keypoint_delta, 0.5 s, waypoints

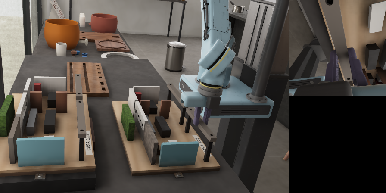R 219 404 801, 0 100 -1, -97 0 -23, 18. Base. Camera 508, 4 40 92, 99 -11 0

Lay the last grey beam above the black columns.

R501501500538500511462499491 B500500500
